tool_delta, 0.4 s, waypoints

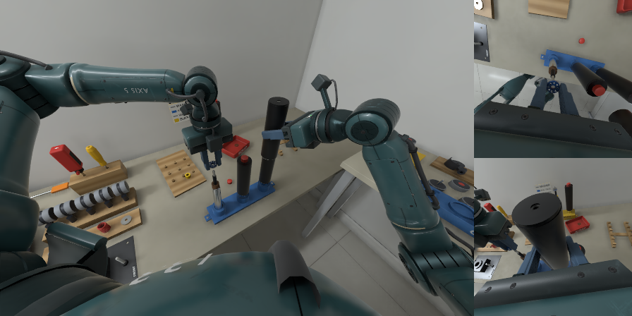R 100 241 363, -58 50 64, 74 0 67, 49. L -69 318 316, 0 100 0, 86 0 51, 24. Base. Head 15 43. Camera 600, 0 69 73, 100 0 0

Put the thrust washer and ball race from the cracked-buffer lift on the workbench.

R501500499500500500490 L574535509500499468476 B500500500 E499500
